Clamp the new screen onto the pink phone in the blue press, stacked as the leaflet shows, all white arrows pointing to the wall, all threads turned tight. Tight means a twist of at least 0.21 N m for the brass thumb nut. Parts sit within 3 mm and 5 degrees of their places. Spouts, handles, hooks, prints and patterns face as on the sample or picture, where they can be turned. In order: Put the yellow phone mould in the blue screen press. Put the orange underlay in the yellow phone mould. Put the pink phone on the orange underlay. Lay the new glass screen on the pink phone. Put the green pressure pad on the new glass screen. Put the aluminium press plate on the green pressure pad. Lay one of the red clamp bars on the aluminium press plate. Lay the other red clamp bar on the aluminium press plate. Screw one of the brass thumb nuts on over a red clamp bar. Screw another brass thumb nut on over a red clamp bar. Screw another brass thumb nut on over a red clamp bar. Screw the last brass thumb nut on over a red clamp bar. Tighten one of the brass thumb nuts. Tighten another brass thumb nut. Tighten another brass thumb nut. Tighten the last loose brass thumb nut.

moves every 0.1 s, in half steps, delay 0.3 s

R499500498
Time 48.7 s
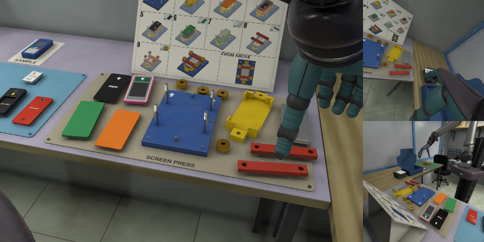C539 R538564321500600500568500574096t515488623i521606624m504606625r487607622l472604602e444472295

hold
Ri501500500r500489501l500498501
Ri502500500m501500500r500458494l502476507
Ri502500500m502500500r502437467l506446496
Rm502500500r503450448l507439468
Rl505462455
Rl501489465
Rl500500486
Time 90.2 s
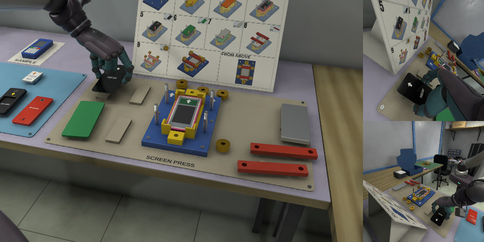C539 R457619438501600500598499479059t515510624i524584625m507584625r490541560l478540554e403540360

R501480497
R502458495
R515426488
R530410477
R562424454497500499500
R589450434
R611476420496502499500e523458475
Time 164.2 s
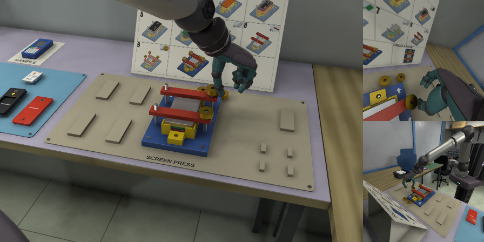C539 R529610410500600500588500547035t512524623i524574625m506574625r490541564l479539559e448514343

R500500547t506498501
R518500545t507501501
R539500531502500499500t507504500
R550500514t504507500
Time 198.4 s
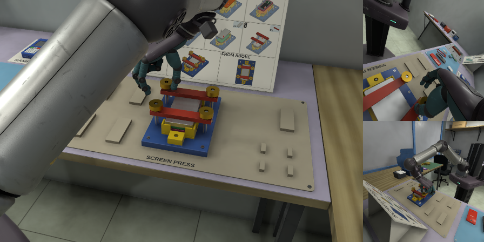C539 R488610411500600500402500481047t515512624i523574626m506574625r490540566l479539559e490535340

R488500549t495506499
R514500550t492502500
R536500536t492498500
R549500518t493494501
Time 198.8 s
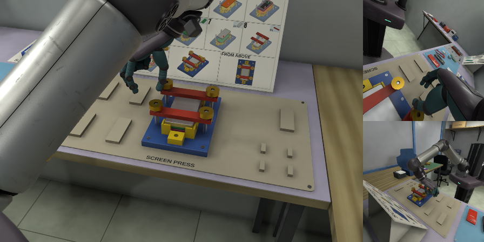C539 R481610414500600500402500481037t523522624i523574626m506574625r490540566l479539559e488534340

R552500496t496492501
R547500477t498491501
R533500461t501492501
R516500450t505493501
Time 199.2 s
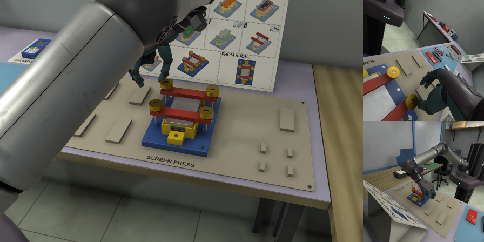C539 R486610420499600500402499480034t512525624i523574626m506574625r490540566l479539559e488540346

R493498450t507497500
R474498456t508500500
R459498474t507503500
R450498492t505506500
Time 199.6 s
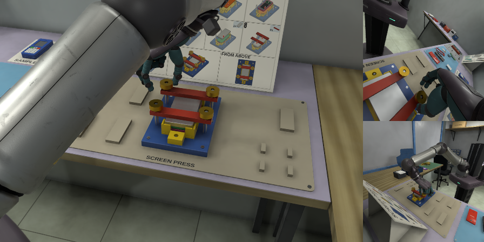C539 R491611414500600500402500481045t509514624i523574626m506574625r490540566l479539559e490539343

R453498517t503507500
R462498535t500508500
R483500548t496508500
R507500550t493504500
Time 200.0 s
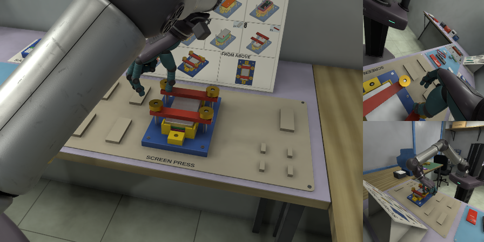C539 R485611411500600500402500481046t519513625i523574626m506574625r490540566l479539559e490534339

R531500540t492500500
R547500524t493496500
R553500500t495493500
R550500480t498492500
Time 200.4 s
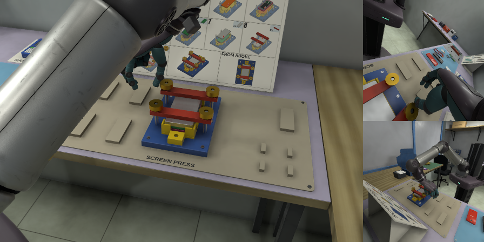C539 R482610418500600499402499481033t518526624i523574626m506574625r490540566l479539559e488537344

R535500462t500492501
R518498451t504493501
R496498448t507496501
R477498453500500500500t508500501
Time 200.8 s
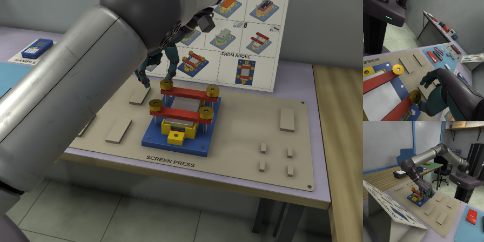C539 R489611419499600500402499481038t508521623i523574626m506574625r490540566l479539559e489541346

R460500472t507503500
R451498488t505505500
R451498511t503507500
R458498532t500508500
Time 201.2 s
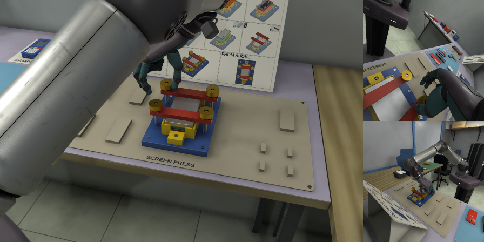C539 R489611411500600500402500481047t514512625i523574626m506574625r490540566l479539559e491536340

R478498546t497508499
R502500552t493505499
R528500543t492501500
R544502529t493497500
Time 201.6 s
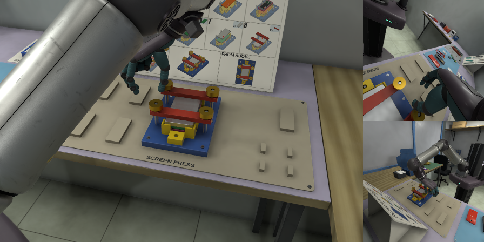C539 R482610413500600500402500481040t523519625i523574626m506574625r490540566l479539559e489534340

R548500517t495494501
R545498507t497493501
R542498487t499491501
R538498469t501495501
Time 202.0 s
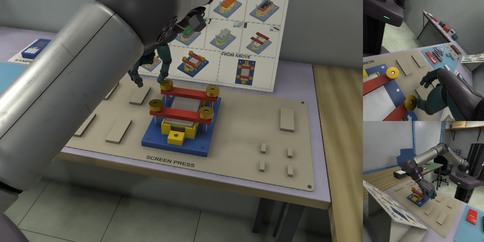C539 R485611420499600500402499480033t514526623i523574626m506574625r490540566l479539559e488540346

R528498466t503499500
hold
hold
hold
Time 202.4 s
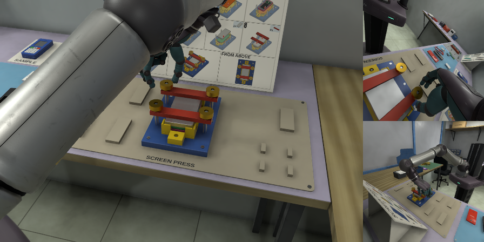C539 R492611418500600500402500481041t513518624i523574626m506574625r490540566l479539559e490543347

hold
Rt500512500i500487499m500489500
hold
R499500496t500512500i500487500m500489500
Rt501505498i500498499m500499499
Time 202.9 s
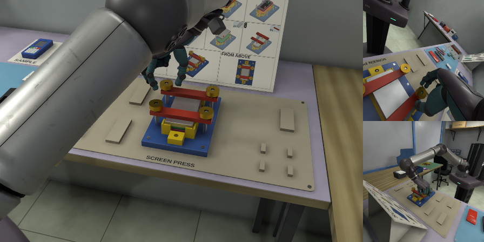C539 R493611417500600500402500481040t515519624i523574626m506574625r490540566l479539559e491542345

Rt502520494i498492497m500494497r500501498l500501498
Rt504533487i498486494m500488494r500500497l501500497
Rt504536485i498484494m500486493r500500497l501500497
Rt504536485i498482494m499484493r500500497l501500497
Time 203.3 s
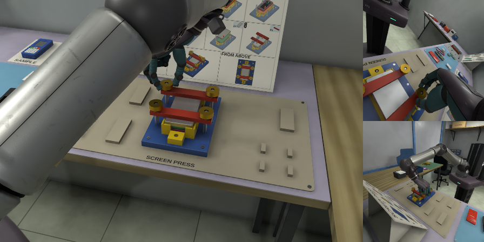C539 R493610417500600500402500481025t515525625i524565626m506565626r490540566l479539559e491542345

R499498496500516500500r500500497
R499498496500548500500r500500497l500500498
R499498496500580500500r500500497l500500498
R499498498502598499500e500428428
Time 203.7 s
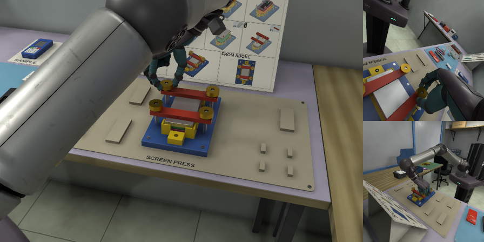C539 R493611417500600500402500481022t516527624i525564625m506565624r490540562l479539556e491542345

R499498498503604501500i496484494r500501497l500501498
R499498498502606499500
R499498498501606502500
R500498500500606500500t508536485r500501499l500501499
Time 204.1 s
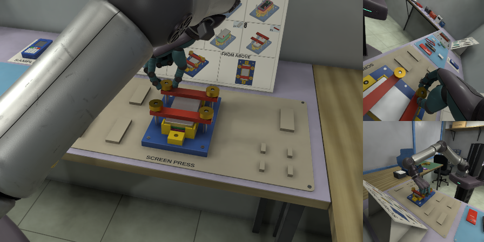C539 R493611416500600500401500515022t513527624i525563625m506565625r490540559l479539553e492534337

R502498499502606499500
R502498499502606499500
R502498499502608499500t510536485m500483493r499501499l500501499
R504498499502608499500
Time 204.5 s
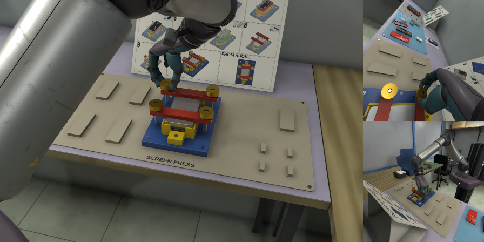C539 R493611416499600500426500567022t511527624i524563625m506566625r490541557l478541552e487522326

R504498499499604498500
R503498497499600498500
R503498497499596498500
R503498497501592497500t512536485m498482492r500501500e368482545
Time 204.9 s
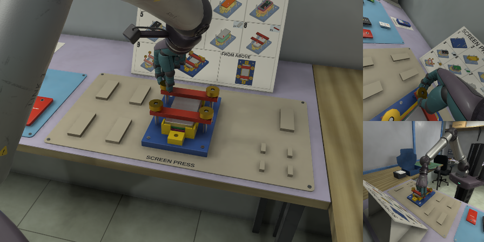C539 R493611417499600500476500597022t511528624i524563625m507566625r490542556l478542551e475512321

R503498497502588499500
R503498497502574499500e385502546
R503496497502558499500
R504498494499544498500t513535484i497483494e434510530
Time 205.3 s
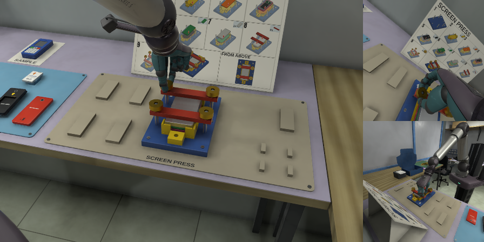C539 R493611417500600499530501596022t511528624i524563625m507566625r490542556l478542551e456506326

R504498494499538498500
R504498494497534499500
R502498495500534500500e457512522
R502498495500532500500
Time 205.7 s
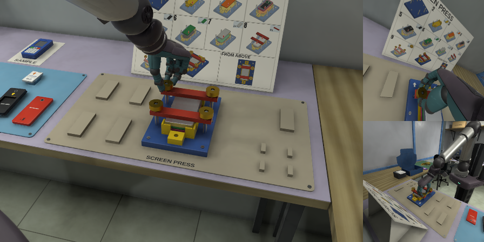C539 R493611417500600501561499579022t511528624i524563625m505566625r490543556l478542551e440506332

R502498495500534500500t513535485
R502498495498536501500
R502498495498538501500
R502498495498538501500
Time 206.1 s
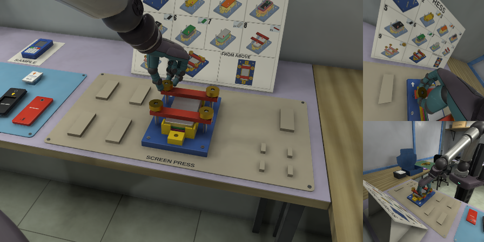C539 R493611417500600501574499567021t512528624i525563625m505566625r490543556l478542551e433508336

R502496495500538500500t514535484i496482493
R501498496500494500500
hold
R501498496
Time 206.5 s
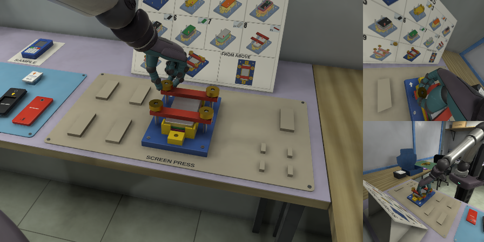C539 R493611417500600501585499553021t512528624i525563625m505566625r490543556l478542551e426511339

Rt516535484
hold
Rt511526491i497487496m500487495
Rt503508498i499496499m500496499
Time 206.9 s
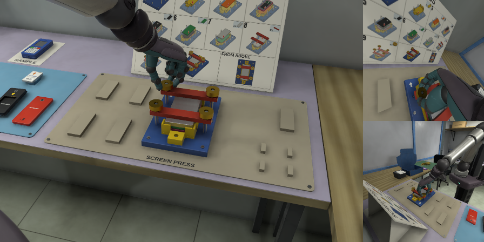C539 R493611417501600501583499555022t513528624i524563625m505566625r490543556l478542551e427511339

Rt500499500i500501500m500501500
Rt500497500i500503500m500503500
Rt501494500i500505500m500505500
Rt503491500i500510500m500510500r500499502l500499501
Rt503493500i499511499m500507499r500498506l501498505
